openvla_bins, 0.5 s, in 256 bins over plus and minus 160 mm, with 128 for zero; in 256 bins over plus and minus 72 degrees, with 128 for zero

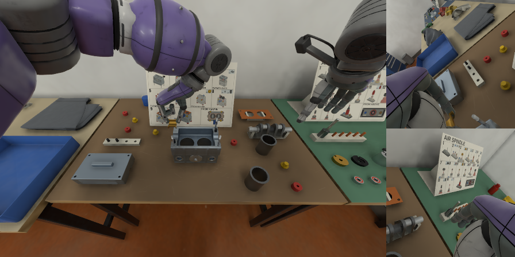R 335 -47 358, 0 71 71, 87 -35 35, 96, tips 15 -12 123, 21 106 124, 4 106 125, -12 107 122. L -70 -29 427, -5 78 62, 100 2 6, 10, tips 16 -28 124, 15 -62 125, 7 -45 63, -10 -43 56. Base. Head 0 45. Camera 1264, 0 -71 -71

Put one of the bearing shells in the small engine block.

128 128 128 128 128 128 255 128 128 128 128 128 128 128 128 128 128 128 128 132 148 148 128 127 126 0 128 128 128 128 128 128 128 128 128 128 128 128 128 128 128 128 128
